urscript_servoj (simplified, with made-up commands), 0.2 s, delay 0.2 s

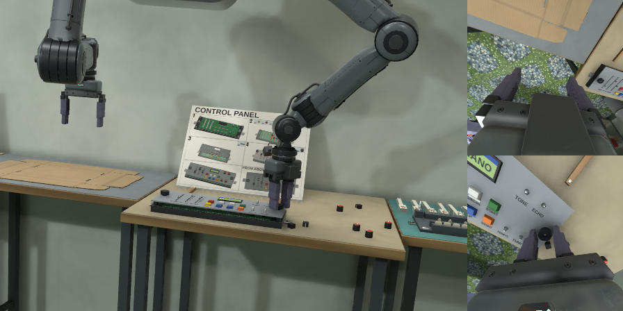R joints -6 61 -62 109 -27 -47 -124, 139 -295 51, 0 -1 -100, 65 -76 0, 32. L joints -30 -5 10 130 5 -101 -16, 253 300 215, 0 0 -100, 0 -100 0, 94. Torso joints 656. Base. Camera -1247 -235 401, 99 5 -16, 7 -99 8
right: servoj([-0.0977, 1.0560, -1.0900, 1.9080, -0.4786, -0.8263, -2.1573])
right: rq_move(168)
left: servoj([-0.5151, -0.0820, 0.1767, 2.2744, 0.0874, -1.7543, -0.2799])
left: rq_move(0)
set_torso([0.656])
set_base([0.000, 0.000, 0.0000])

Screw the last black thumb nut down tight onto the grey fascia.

right: servoj([0.0613, 1.0817, -1.2881, 1.9092, -0.4538, -0.8022, -2.9424])
right: rq_move(255)
left: servoj([-0.5150, -0.0829, 0.1776, 2.2745, 0.0876, -1.7545, -0.2812])
set_base([0.000, 0.000, -0.0003])
